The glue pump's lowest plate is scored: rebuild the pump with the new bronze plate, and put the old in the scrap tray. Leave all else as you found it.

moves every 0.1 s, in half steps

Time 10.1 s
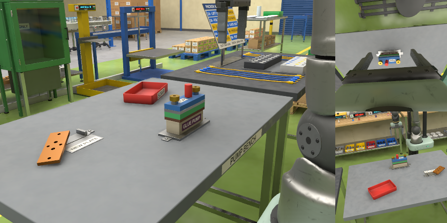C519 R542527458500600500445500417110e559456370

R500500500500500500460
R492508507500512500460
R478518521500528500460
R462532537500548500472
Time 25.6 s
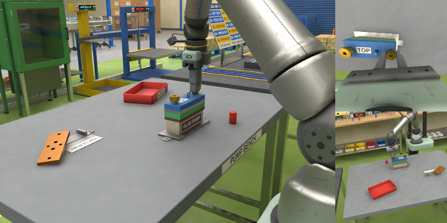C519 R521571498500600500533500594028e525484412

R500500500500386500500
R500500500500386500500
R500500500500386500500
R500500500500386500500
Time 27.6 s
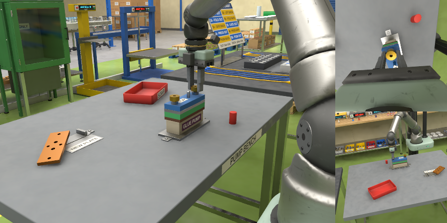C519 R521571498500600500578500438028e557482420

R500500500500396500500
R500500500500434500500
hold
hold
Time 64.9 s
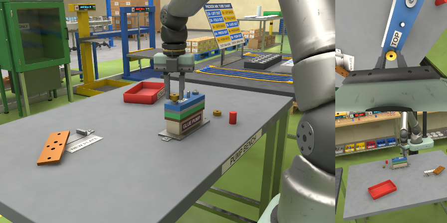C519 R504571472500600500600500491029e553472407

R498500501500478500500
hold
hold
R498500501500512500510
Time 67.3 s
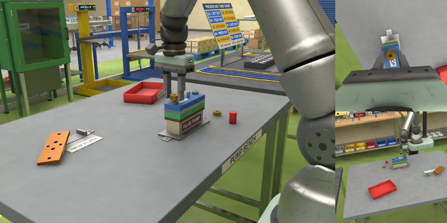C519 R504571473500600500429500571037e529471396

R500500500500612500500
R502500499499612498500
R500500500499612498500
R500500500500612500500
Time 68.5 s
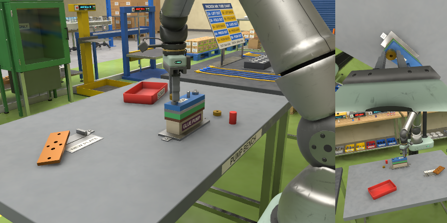C519 R504571472500600500470500595029e526472394

R499500503501384502500
R499500503501384502500
R499500503500384500500
R499500503500386500500
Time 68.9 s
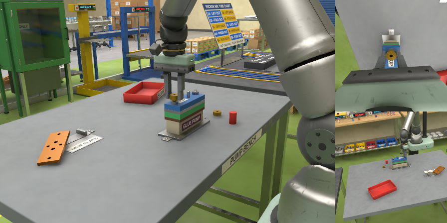C519 R504571472500600500408500539029e531471397

R499500503501386502500
R499500503500384500500
R499500503500384500500
R499500503500384500500
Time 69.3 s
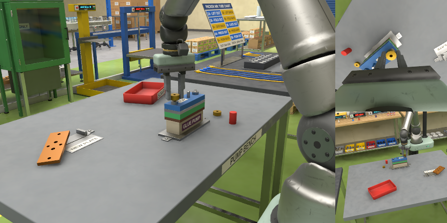C519 R504571472500600500411500455029e537470399

R499500503500384500500
R499500503498384501500
R499500503500384500500
R498500501500384500500e529502517
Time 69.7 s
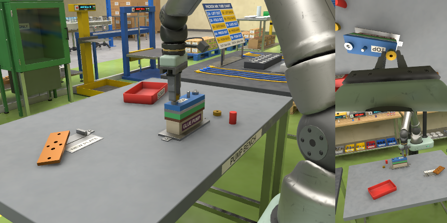C519 R504571472500600500477500403029e542470401

R498500501500386500500
R498500501500386500500
R498500501500386500500
R498500501498386501500
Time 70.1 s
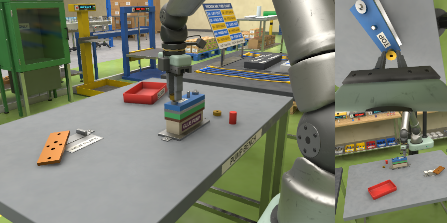C519 R504571472500600500560500420029e548471404

R498500501498388501500
R498500501500388500500
R498500501500394500500
R498500501500436500500
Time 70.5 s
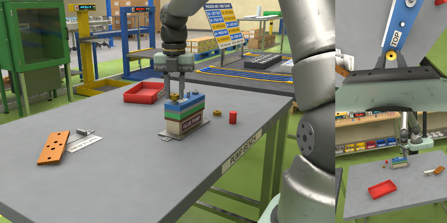C519 R504571472500600500600500491029e553472407

R498500501500478500500
hold
hold
R498500501500512500510
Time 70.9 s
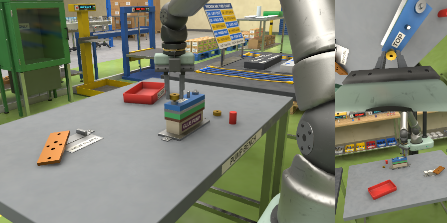C519 R504571472500600500600500502029e553472408

R498500501500530500508
R498502501500566500500
R500500500500598500500
R500500500500610500500
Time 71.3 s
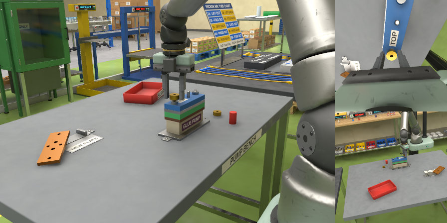C519 R504571472500600500590500456037e550471406

R502500499500612500500
R500500500500612500500
R500498500500612500500
R500500500500612500500
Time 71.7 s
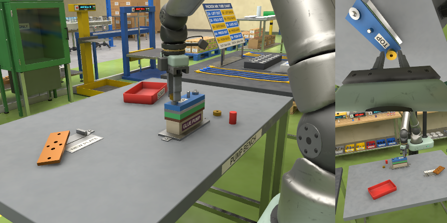C519 R504571472500600500524500403037e545471403

R500500500500612500500
R500500500500612500500
R500500500500612500500
R500500500500612500500
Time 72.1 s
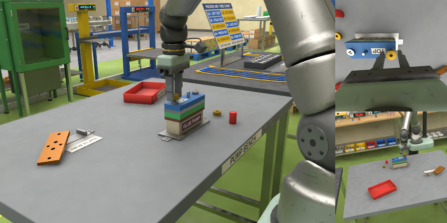C519 R504571472500600500442500419037e540470400

R500500500500612500500
R500500500500612500500
R500500500498612501500
R500500500500612500500
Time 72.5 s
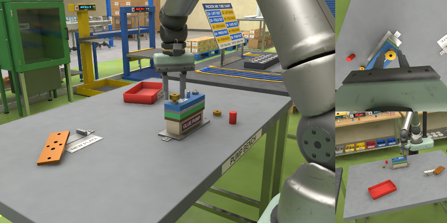C519 R504571472500600500400500492037e535471398

R500502500500612500500
R500502500500612500500
R501500502500612500500
R500498500500612500500
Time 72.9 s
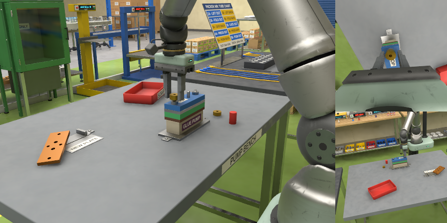C519 R504571473500600500429500571037e529471396

R499500498500612500500
R500500500500612500500
R500500500500612500500
R500500500500612500500
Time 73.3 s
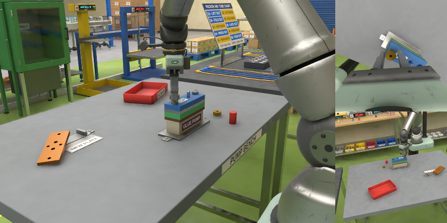C519 R504571473500600500508500600037e523473393

R500500500500602500463
hold
R500500500500494500500
R500500500500440500500
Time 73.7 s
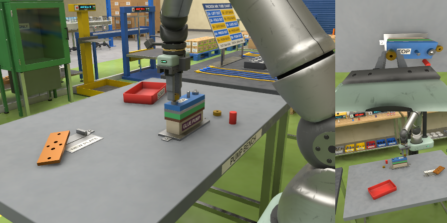C519 R504571472500600500546500589029e520474392

R500500500500404500500
R501500502500390500500
R501500502500388500500
R501500502500388500500
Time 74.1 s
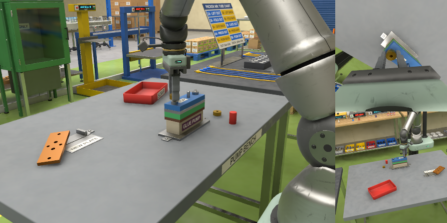C519 R504571472500600500469500595029e526472394

R501500502500388500500
R501500502500388500500
R501500502500386500500
R499500503500386500500
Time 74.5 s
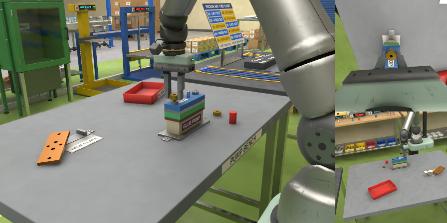C519 R504570472500600500407500538029e532471397

R499500503500388500500
R499500504500388500500
R499500503500388500500
R499500503500388500500
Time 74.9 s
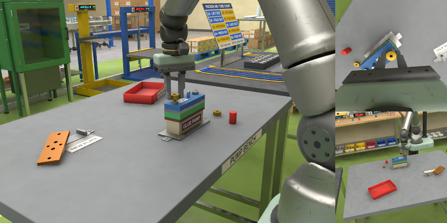C519 R504570472500600500411500454029e537470399

R497500503500388500500e529500517
R497500503500388500500
R497500503500386500500
R497500503500386500500
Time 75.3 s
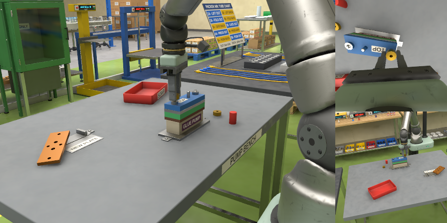C519 R504570472500600500478500403029e543470402

R496498501498388501500
R496498501498388501500
R496496501498386501500
R496496501498386501500
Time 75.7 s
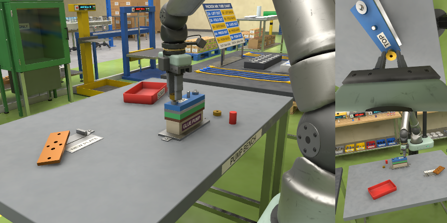C519 R504570472500600500560500420029e548471404

R498496501500388500500
R498498501501388502500
R499500498500396500500
R500500500500436500500
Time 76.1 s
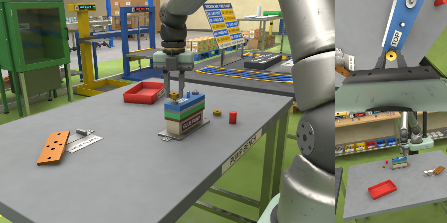C519 R504570472500600500600500492029e553472407

hold
R500500500
R500500500500500500500
hold
R500498500
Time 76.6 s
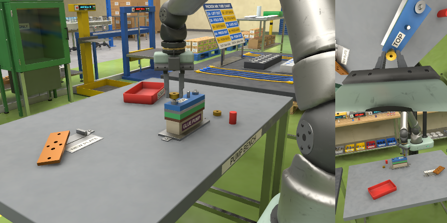C519 R504570472500600500600500501029e553472407

R497484497500504500500
R490474491500506500500
R473490478500510500500
R454518465500514500500
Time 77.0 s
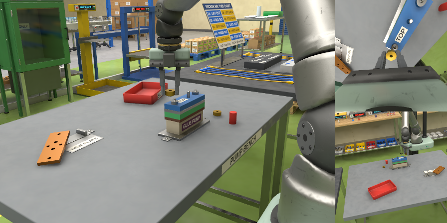C519 R499567469500600500600500495029e552471405

R442548457500518500500
R440568455500520500500
R442580457500522500500
R451584462500522500500
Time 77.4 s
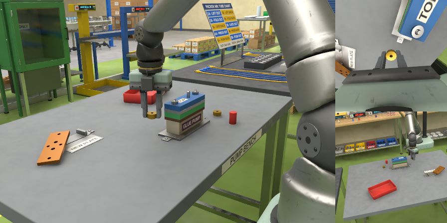C519 R486583459500600500598500479029e543474408

R462584469500520500500
R474580479500518500500
R485560488500512500500
R495534498
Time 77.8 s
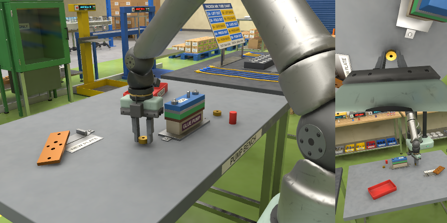C519 R481598455501600500595499468029e535480412

R500514500
hold
hold
R500500500
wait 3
R500500500500500500513
